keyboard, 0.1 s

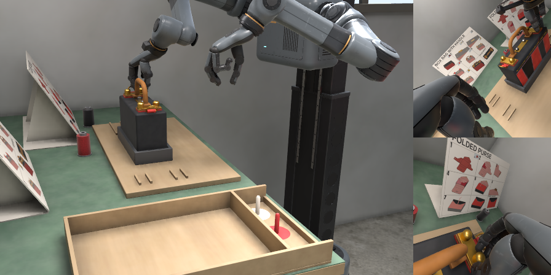R -211 326 1466, 1 100 1, -79 0 61, 16, tips 16 31 123, 25 64 124, 6 62 124, -13 42 57. L 50 232 1157, 1 100 0, 100 -1 3, 22, tips 17 -27 124, 25 -66 125, 6 -66 125, -13 -41 66. Base. Camera 519, 0 32 95, 100 -1 0

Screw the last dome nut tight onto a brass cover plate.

R> f1 q13 z3
